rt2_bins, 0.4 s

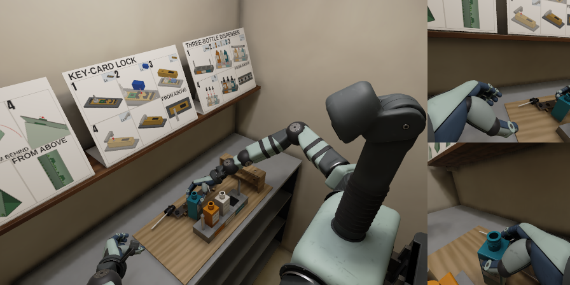R 572 -29 109, -20 74 -64, 97 25 0, 39, tips 13 12 105, 18 64 105, 4 64 105, -10 64 102. L 513 277 228, 11 -76 -64, -99 -14 0, 55, tips 12 -6 105, 18 -73 106, 3 -73 105, -11 -73 102. Base. Camera 54 450 866, 54 -63 -56, -76 -65 -1

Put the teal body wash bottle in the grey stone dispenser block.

0 121 118 188 126 127 123 179 128 128 128 128 128 128 128 128 128 128 128 128 128 128 128 128 128 128 81 128 128 128 128 128 128 128 128 128 128 128 128 128 128 128
